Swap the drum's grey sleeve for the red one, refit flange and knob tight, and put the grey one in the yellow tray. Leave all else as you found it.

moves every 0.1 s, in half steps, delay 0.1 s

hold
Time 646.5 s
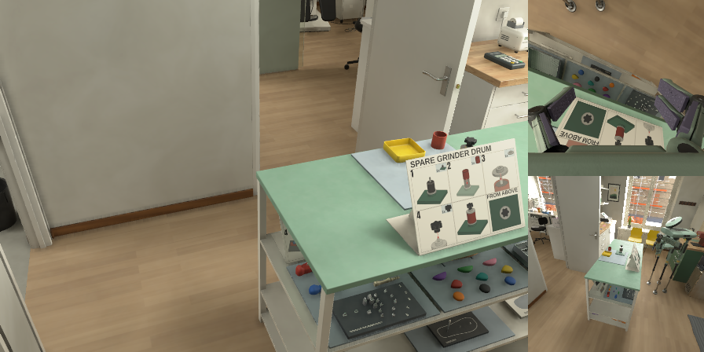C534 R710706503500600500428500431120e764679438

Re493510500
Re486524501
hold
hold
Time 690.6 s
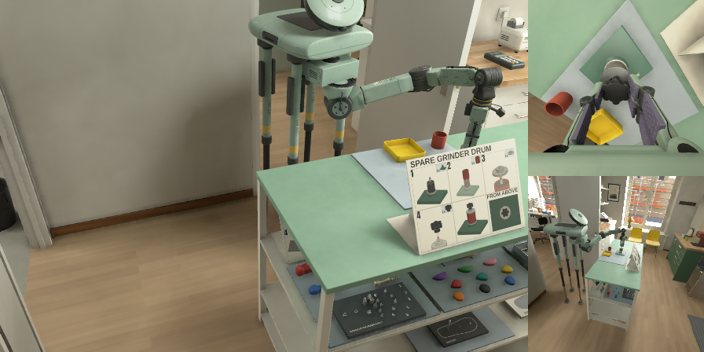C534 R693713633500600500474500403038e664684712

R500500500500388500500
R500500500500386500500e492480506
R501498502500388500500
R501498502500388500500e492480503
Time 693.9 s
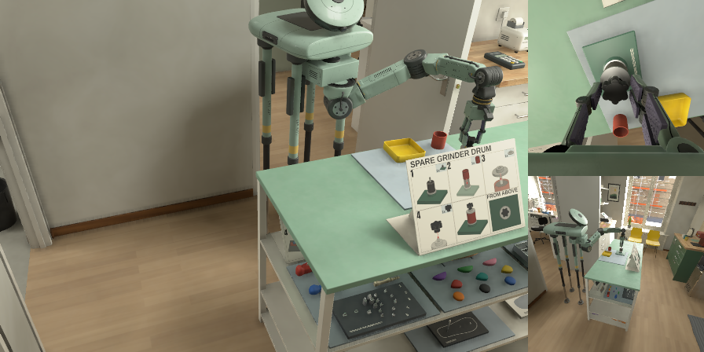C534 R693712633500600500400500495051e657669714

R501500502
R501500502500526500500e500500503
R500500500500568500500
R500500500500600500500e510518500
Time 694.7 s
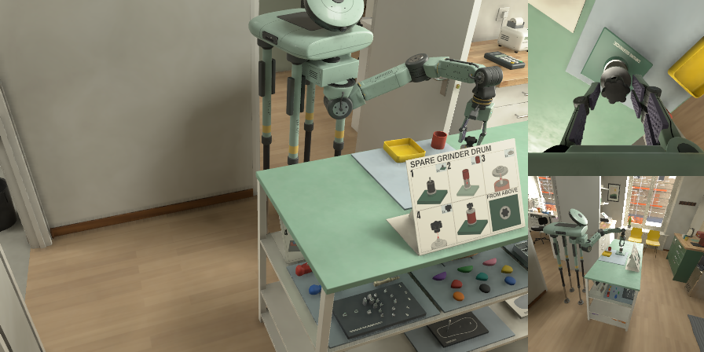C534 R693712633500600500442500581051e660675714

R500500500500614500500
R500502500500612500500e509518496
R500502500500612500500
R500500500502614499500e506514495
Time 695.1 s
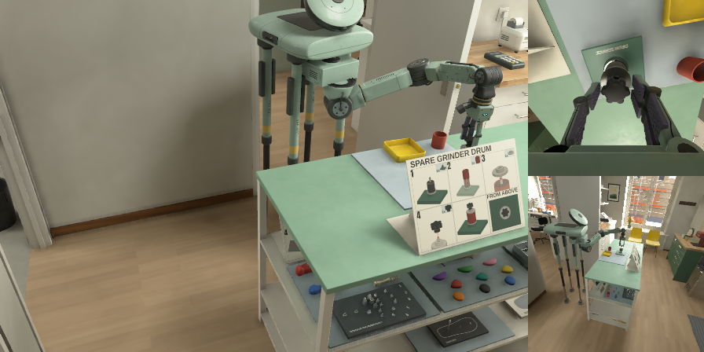C534 R693712633500600500518500598051e662679713

R500500500500614500500
R499500498500610500500e505514496
R500502500500610500500
R500500500502614499500e504512495
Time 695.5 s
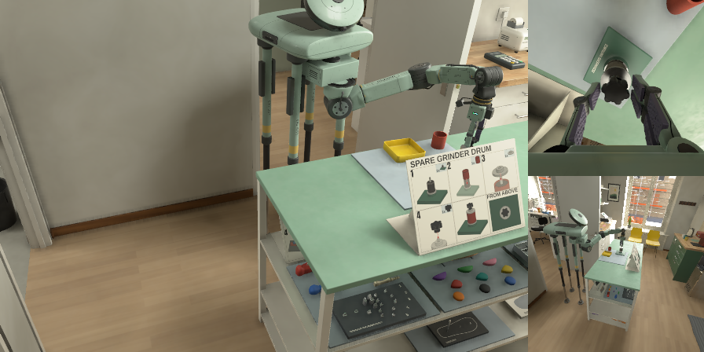C534 R693713633500600500584500555051e664683712

R500500500500614500500
R500500500500614500500e498496501
R500502500500610500500e497488502
R500500500502612499500
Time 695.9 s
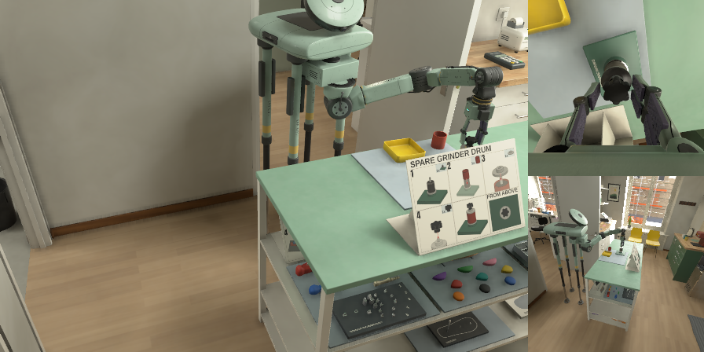C534 R693713633500600500599500486051e664683712

R500500500500612500500e503510498
R500502500500612500500e500502500
R500500500500610500500e495490506
R500500500500612500500
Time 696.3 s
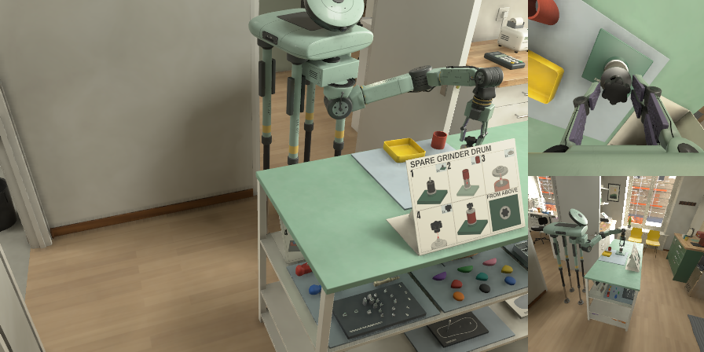C534 R693713633500600500551500414051e664683712

R500500500500614500500e503506500
R500502500500614500500e501502502
R500500500500614500500e495488504
R500500500500588500500
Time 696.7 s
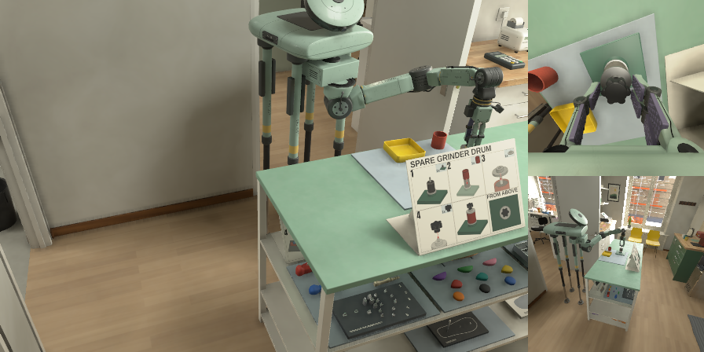C534 R693713633500600500474500403051e664683712

R500500500500548500500
R500500500
hold
R500500500500500500476
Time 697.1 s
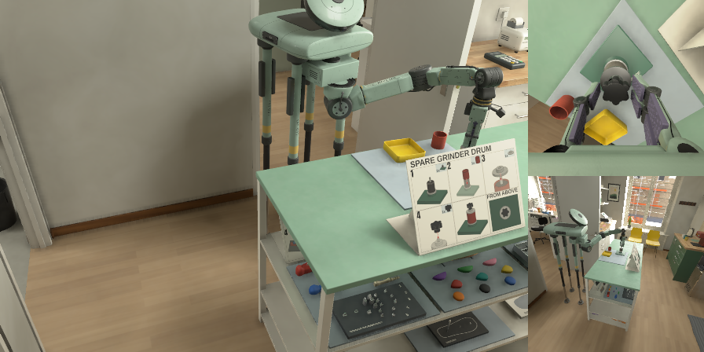C534 R693713633500600500454500411051e664683712

hold
hold
hold
hold
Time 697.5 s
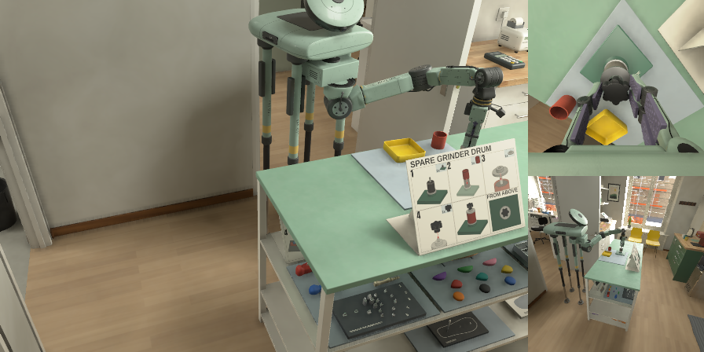C534 R693713633500600500454500411039e664684712

hold
hold
hold
R500500500500476500500e496492505
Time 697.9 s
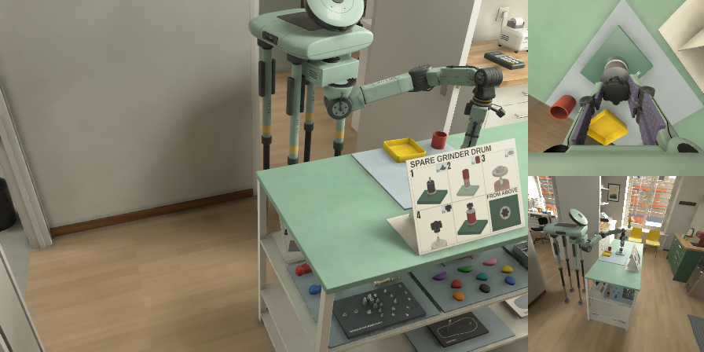C534 R693713633500600500454500411038e664684712

R500500500500432500500
R500500500500400500500e494484505
R500498500500390500500
R500498500500388500500e492480506
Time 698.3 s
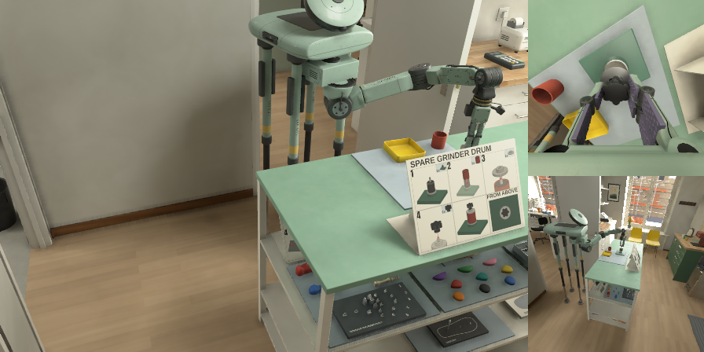C534 R693713633500600500513500401038e663681713

R500498500500388500500
R500498500500386500500e491478504
R500498500500386500500
R501498502500384500500e490476503
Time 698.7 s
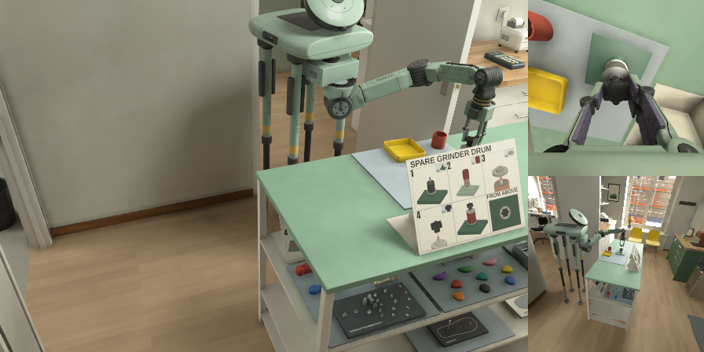C534 R693713633500600500580500440038e661677713

R501498502500386500500
R501498502500388500500e488476501
R498498501500388500500e496490501
R498498501500388500500
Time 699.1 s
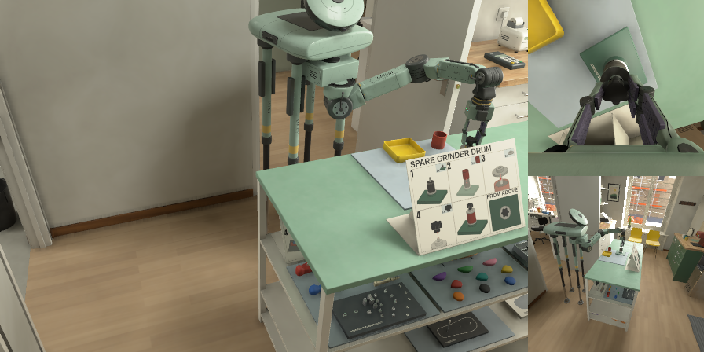C534 R693713633500600500600500507038e659673714

R498496501500386500500
R498496501500386500500e502504499
R498496501500384500500
R498496501500386500500
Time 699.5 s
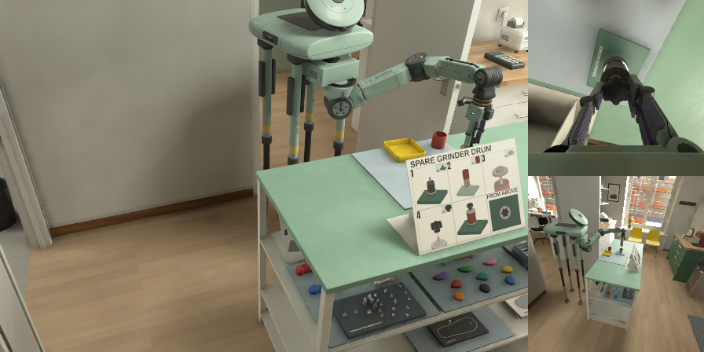C534 R693713633500600500564500577038e659673714

R498496501500388500500e502500499
R498496501500386500500
R498496501500386500500e502504499
R498496501500386500500
